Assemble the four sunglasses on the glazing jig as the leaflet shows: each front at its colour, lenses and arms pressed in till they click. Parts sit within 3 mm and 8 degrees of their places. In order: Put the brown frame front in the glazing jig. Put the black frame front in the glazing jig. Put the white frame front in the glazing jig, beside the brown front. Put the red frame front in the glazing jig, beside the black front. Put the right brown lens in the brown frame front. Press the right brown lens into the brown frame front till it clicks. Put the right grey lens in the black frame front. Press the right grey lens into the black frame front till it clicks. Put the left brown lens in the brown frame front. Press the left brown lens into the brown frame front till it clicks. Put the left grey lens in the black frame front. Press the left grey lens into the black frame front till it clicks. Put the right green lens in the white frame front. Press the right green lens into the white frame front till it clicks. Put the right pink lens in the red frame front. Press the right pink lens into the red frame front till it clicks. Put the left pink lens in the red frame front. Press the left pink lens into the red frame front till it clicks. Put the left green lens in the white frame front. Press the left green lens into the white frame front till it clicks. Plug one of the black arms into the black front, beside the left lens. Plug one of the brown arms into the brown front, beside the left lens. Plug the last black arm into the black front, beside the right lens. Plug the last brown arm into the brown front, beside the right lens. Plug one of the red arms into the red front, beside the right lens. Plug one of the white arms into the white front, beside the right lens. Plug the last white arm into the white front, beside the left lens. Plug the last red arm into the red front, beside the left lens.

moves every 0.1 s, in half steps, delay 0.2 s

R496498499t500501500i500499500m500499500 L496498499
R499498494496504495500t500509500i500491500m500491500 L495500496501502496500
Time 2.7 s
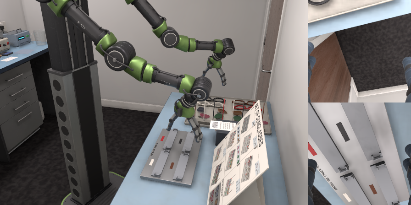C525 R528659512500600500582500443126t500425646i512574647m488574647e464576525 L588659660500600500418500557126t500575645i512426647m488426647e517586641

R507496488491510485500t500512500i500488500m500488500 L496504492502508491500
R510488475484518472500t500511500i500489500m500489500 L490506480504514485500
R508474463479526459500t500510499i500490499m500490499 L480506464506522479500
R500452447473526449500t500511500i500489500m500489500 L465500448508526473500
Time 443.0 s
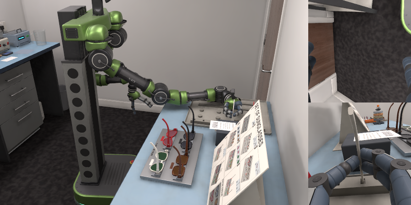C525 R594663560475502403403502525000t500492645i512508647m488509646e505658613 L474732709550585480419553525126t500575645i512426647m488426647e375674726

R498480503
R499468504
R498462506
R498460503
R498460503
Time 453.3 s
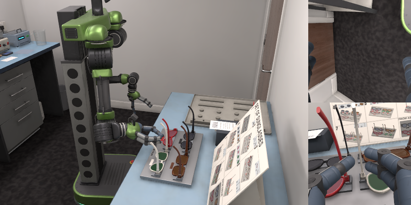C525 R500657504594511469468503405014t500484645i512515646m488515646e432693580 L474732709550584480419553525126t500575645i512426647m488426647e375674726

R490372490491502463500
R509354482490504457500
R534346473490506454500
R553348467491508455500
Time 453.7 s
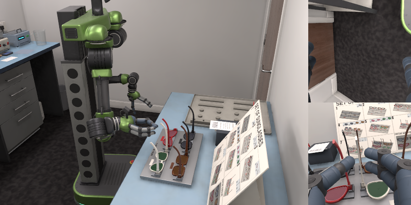C525 R496642503595496468468504405014t500484645i512515646m488515646e431691575 L474732709550584480419553525126t500575645i512426647m488426647e375674726

R570352461491510455500
R585356459493514457500
R593362458495516458500
R599364457495520461500
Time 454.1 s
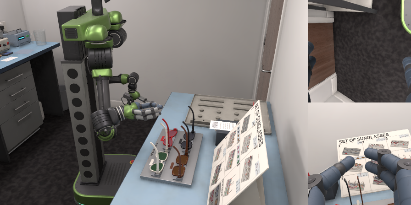C525 R504617498590472465466507406014t500484645i512515646m488515646e437686566 L474732709550584480419553525126t500575645i512426647m488426647e375674726

R603368458496522462500
R606368461498524463500
R609370463500526464500
R612370465501528466500
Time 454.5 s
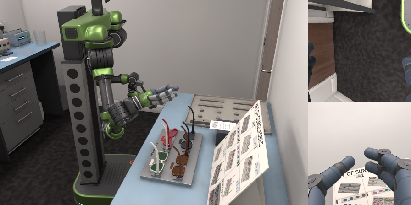C525 R519595490577453458459513410014t500484645i512515646m488515646e448679557 L474732709550584480419553526126t500575645i512426647m488426647e375674726

R616372471504532465500
R623376478510536465500
R633392494515544464500
R643414511524550465500
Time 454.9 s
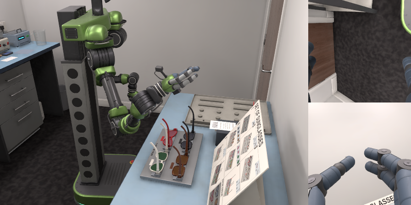C525 R537574484560440447449523417014t500484645i512515646m488515646e465669552 L474732709550585480419553525126t500575645i512426647m488426647e375674726

R642464539532560472500
R632510564539564479500
R615556583545566491500
R598588593545564504500
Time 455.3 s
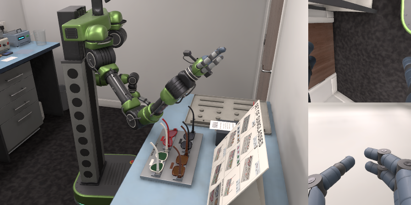C525 R558562484531440426435543437014t500484645i512515646m488515646e485660560 L474732709550585480419553525126t500575645i512426647m488426647e375674726

R583610592545558517500
R576624589542554527500
R569630584542548535500
R563634579540544536500
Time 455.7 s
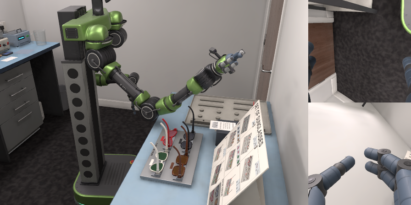C525 R573576497503460408419553474014t500484645i512515646m488515646e497659576 L474732709550585480419553526126t500575645i512426647m488426647e375674726

R554636574539540538500
R546638568539536538500
R539640560538532539500
R535640552538530539500
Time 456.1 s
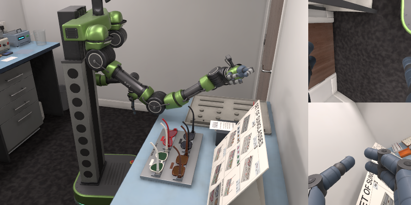C525 R584598509486479403407537506014t500484645i512515646m488515646e503656587 L474732709550585480419553525126t500575645i512426647m488426647e375674726

R531634542535524537500
R524622531531520532500
R515598519526514525500
R510576510521510519500
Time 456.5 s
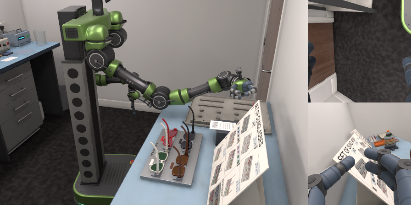C525 R589621516473494404404514526014t500484645i512515646m488515646e507652592 L474732709550585480419553525126t500575645i512426647m488426647e375674726

R505548506513506513500
R500526503508502506500
R499510502
hold
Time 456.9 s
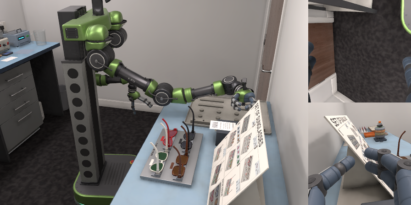C525 R591633518468501405405500532014t500484645i512515646m488515646e509649593 L474732709550585480419553525126t500575645i512426647m488426647e375674726

hold
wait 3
R497496500
R496496499
hold
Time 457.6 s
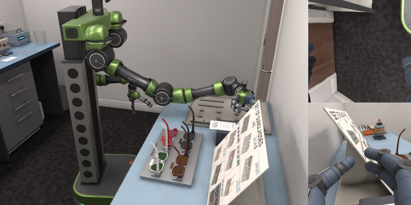C525 R591634518468502405405500532014t500484645i512515646m488515646e509649593 L474732709550585480419553525126t500575645i512426647m488426647e375674726

hold
hold
hold
B502505501
B508516503
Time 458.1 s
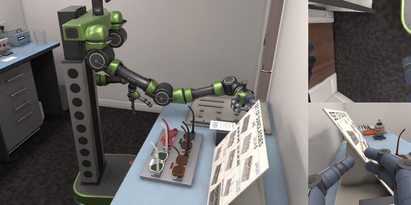C525 R591634518468502405405500532014t500484645i512515646m488515646e509650593 L474732709550585480419553525126t500575645i512426647m488426647e375674726

B514530506
B519542508
R505496514 B522550510
B524554511
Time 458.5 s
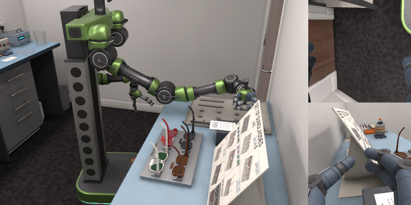C525 R599634531470502405405500530014t500484645i512515646m488515646e516649606 L479732720550585481419553524126t500575645i512426647m488426647e380674736

B524554511
B523550510
B519542508
B514532506
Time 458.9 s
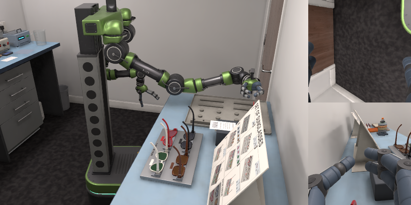C525 R615634560473501404404500527014t500484645i512515646m488515646e529649631 L489732745550585482418553522126t500575645i512426647m488426647e389674758

B509519504
hold
hold
hold
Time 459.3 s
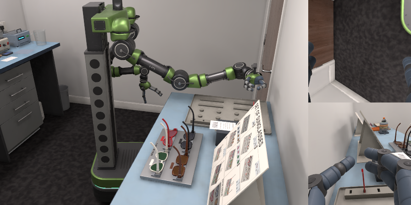C525 R622634573474501403403500526014t500484645i512515646m488515646e535650641 L493732755551584483418553520126t500575645i512426647m488426647e393674767

hold
hold
hold
hold
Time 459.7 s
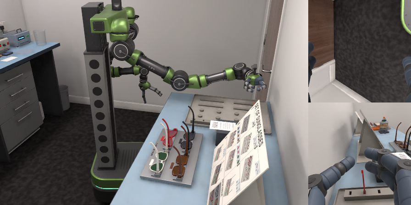C525 R621634571474502403403500526014t500484645i512515646m488515646e535649641 L493732754551585483418553521126t500575645i512426647m488426647e393674766

hold
hold
hold
hold
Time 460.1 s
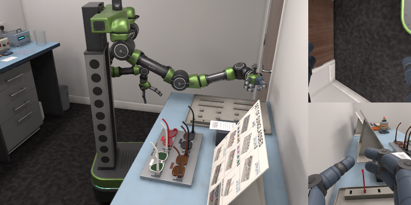C525 R621634571474502403403500526014t500484645i512515646m488515646e535649641 L493732754551585483418553521126t500575645i512426647m488426647e393674766

R502494514
R504490528
R508490542
R508500542
R505536526
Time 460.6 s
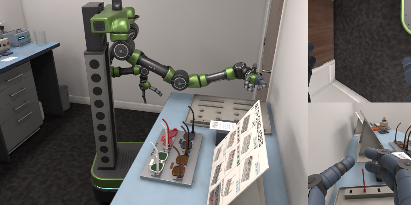C525 R622633574474502403403500526014t500484645i512515646m488515646e535649642 L493732754551585483418553521126t500575645i512426647m488426647e393674766

R498578503
R488616476
R483632454
R478628440
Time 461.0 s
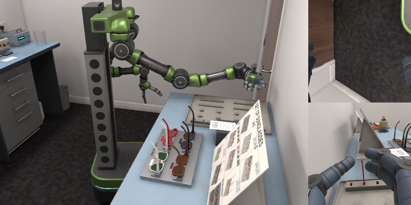C525 R623640577474502403403500526014t500484645i512515646m488515646e534650644 L493732754551585483418553521126t500575645i512426647m488426647e393674766

R477612435
R478576437
R482542448
R487514465
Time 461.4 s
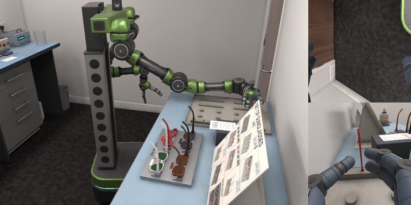C525 R620660568474501404404500526014t500484645i512515646m488515646e532653639 L493732754551585483418553521126t500575645i512426647m488426647e393674766

R493502482
hold
hold
hold
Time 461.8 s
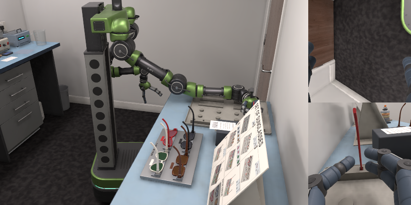C525 R618664562474502404404500526014t500484645i512515646m488515646e531654637 L493732754551585483418553521126t500575645i512426647m488426647e393674766

R493496490501498498500
R490494477504496498500
R484494465506496499500
R485496461506496499500
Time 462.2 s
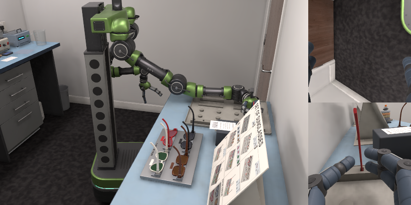C525 R618663561475503403403500525014t500484645i512515646m488515646e530655636 L493732754551585483418553521126t500575645i512426647m488426647e393674766

R487498465
R489498469
hold
R495498491
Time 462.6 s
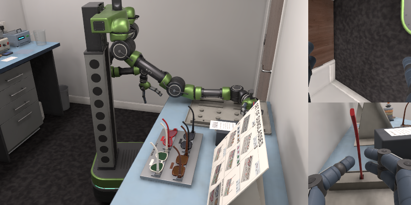C525 R616663555476505403403499524014t500484645i512515646m488515646e528657634 L493732754551585483418553521126t500575645i512426647m488426647e393674766

hold
hold
hold
Rt500504500i500496500m500497500
Rt500505500i500495500m500496500
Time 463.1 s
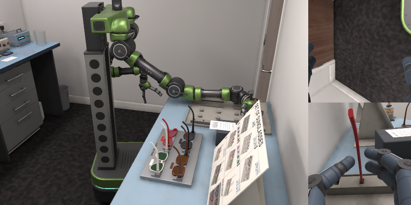C525 R616663553476505403403499524014t500484645i512515646m488515646e528658633 L493732754551585483418553521126t500575645i512426647m488426647e393674766

Rt500505500m500496500
Rt500505500i500495500m500496500
Rt500505500i500495500m500496500
Rt500505500i500495500m500496500
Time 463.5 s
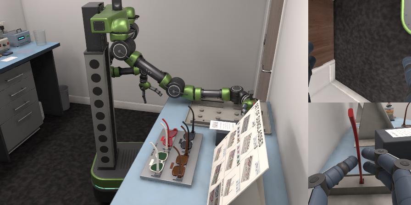C525 R616663553476505403403499524004t500490646i512510647m488511646e528658633 L493732754551585483418553521126t500575645i512426647m488426647e393674766

Rt500500499i500500499m500495500
Rt500503498i500497498m500498499
Rt500507497i500494498m500496498
Rt500511495i500492497m500495497
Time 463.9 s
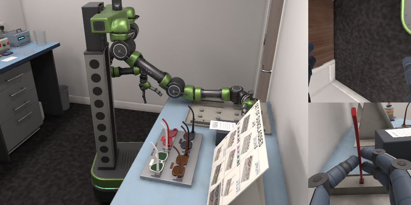C525 R616663553476505403403499524001t500490646i512509647m488508647e528658633 L493732754551585483418553521126t500575645i512426647m488426647e393674766

Rt500511495m500494497
hold
Ri500492497
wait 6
R498488503
R499480504
R498468506
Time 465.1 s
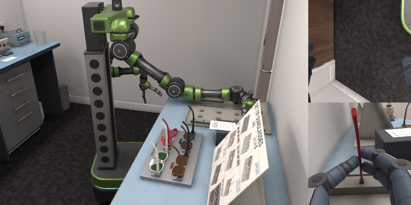C525 R615663553476505403403499524000t500492645i512509647m488509646e528658633 L493732754551585483418553521126t500575645i512426647m488426647e393674766

R500460507
R498456506
R499458504
R499470504
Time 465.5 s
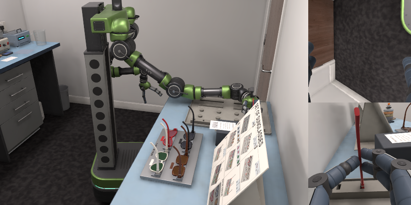C525 R616658554476505403403499524000t500493645i512509647m488509646e528658633 L493732754551585483418553521126t500575645i512426647m488426647e393674766

R499482502
R499492502t500509497m500492497
hold
hold
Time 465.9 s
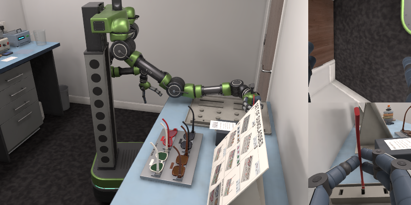C525 R616654554476505403403499524000t500493645i512509647m488509646e528657633 L493732754551585483418553521126t500575645i512426647m488426647e393674766

hold
R503494522
R508486539
R515464537495496494500
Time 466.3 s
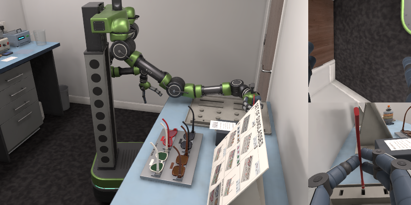C525 R616654555476505403403499524000t500493646i512509647m488509646e528657634 L493732754551585483418553521126t500575645i512426647m488426647e393674766

R517440513490492487500
R514414465481486478500
R508394420476480472500
R501380387472474468500
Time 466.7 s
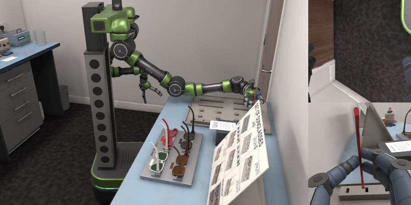C525 R619647558480502402402506520000t500493646i512509647m488509646e529657635 L493732754551585483418553521126t500575645i512426647m488426647e393674766

R495372375469468468500
R486368373468462470500
R478368377468458473500
R471378390471456478500
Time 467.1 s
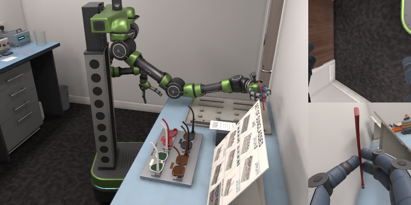C525 R620627539495489401403525502000t500493646i512509647m488509646e526656624 L493732754551585483418553521126t500575645i512426647m488426647e393674766

R466392403475456483500
R461398412476454489500
R446398413476448495500
R424392411478438503500
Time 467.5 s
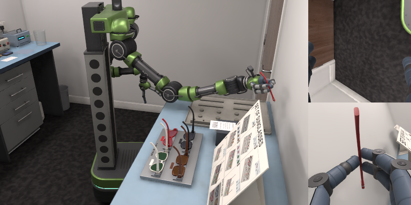C525 R616609522516474405409534475000t500493646i512509647m488509646e520656612 L493732754551585483418553521126t500575645i512426647m488426647e393674766

R394402421482430517500
R368420436486426527500
R345456462490430535500
R335488484492436540500
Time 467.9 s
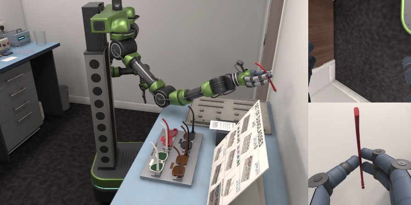C525 R603593509549466420423526442000t500493646i512509647m488509646e508657597 L493732754551585483418553521126t500575645i512426647m488426647e393674766

R333522508494446538500
R338546524497456533500
R350566538498466526500
R358578550499472522500
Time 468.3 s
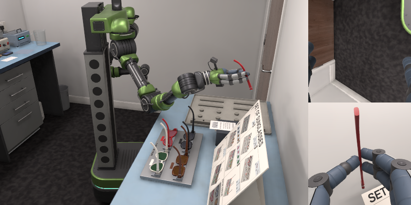C525 R578594508577476441442509419000t500493646i512509647m488509646e490660587 L493732754551585483418553521126t500575645i512426647m488426647e393674766

R368588560501478518500
R373594566502482517500
R380596571502484517500
R383598574503486515500
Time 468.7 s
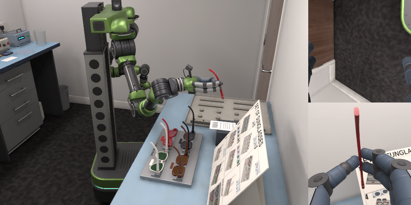C525 R556608517587486452452504412000t500493646i512509647m488509646e476671590 L493732754551585483418553521126t500575645i512426647m488426647e393674766

R386598576505488516500
R387600577505490516500
R391598580507492518500
R391600583507494520500
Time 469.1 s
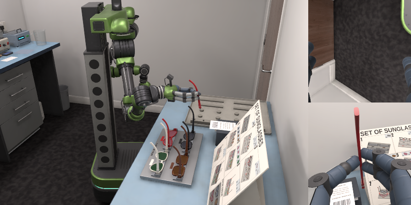C525 R537624528590495457457501409000t500493646i512509647m488509646e465681601 L493732754551585483418553521126t500575645i512426647m488426647e393674766

R393598584507496520500
R402596581507496520500
R434584563508496516500
R472570539506498512500
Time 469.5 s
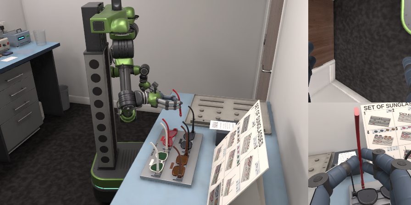C525 R520640541591507460460500409000t500493646i512509647m488509646e457689615 L493732754551585483418553521126t500575645i512426647m488426647e393674766

R507550513504498508500
R527532498
R525514494
R515506497
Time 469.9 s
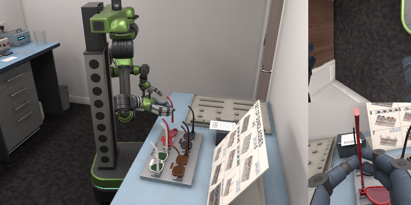C525 R518650545591513461461500408000t500493646i512509647m488509646e456692621 L493732754551584483418553521126t500575645i512426647m488426647e393674766

hold
hold
hold
hold
hold
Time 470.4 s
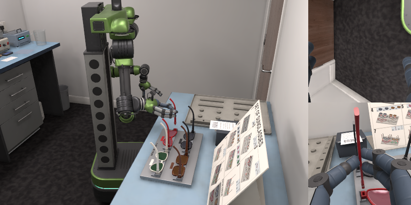C525 R520651544591513461461500408000t500493646i512509647m488509646e456692621 L493732754551584483418553521126t500575645i512426647m488426647e393674766

hold
R502498501
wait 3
R499500502
R500510503502502501500
R500522503502504501500
R503528502
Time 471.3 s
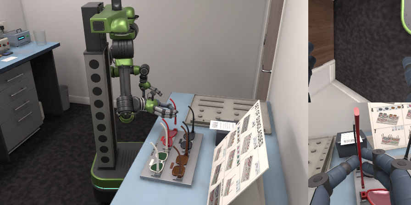C525 R520651544591513461461500408000t500493646i512509647m488509646e456692621 L493732754551584483418553521126t500575645i512426647m488426647e393674766

R502528501
R500526503
R499520502500502500500
R499514502
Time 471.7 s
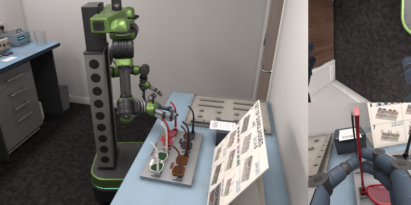C525 R520656544590514460459500409000t500493646i512509647m488509646e456693624 L493732754551584483418553521126t500575645i512426647m488426647e393674766

hold
hold
hold
Rt500514492i500486493m500486493
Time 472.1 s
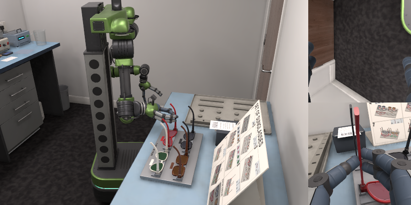C525 R520657544590514459458501409000t500493646i512509647m488509646e456693625 L493732754551584483418553521126t500575645i512426647m488426647e393674766

Rt500523486i500479489m500480489
R502506501t500525485i500478488m500478488
R500514503
R500520503t500524486
R500526500
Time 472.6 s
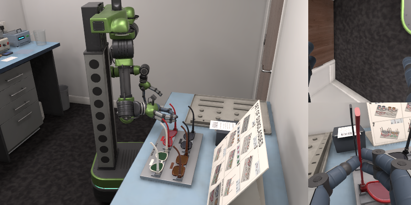C525 R520657544590514459458500409000t500494645i512508646m488508646e456693625 L493732754551584483418553521126t500575645i512426647m488426647e393674766

R501532498
R502536497t500525484i500479489m500480490
R502536497
R502526497
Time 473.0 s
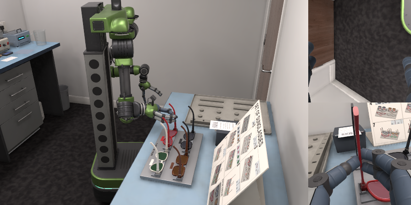C525 R520658545590512459459499409000t500494645i512508646m488508646e456694627 L492732755551584483418554520126t500575645i512426647m488426647e393674766

R501514498
R501506498
R502504497
R502504497503500502500
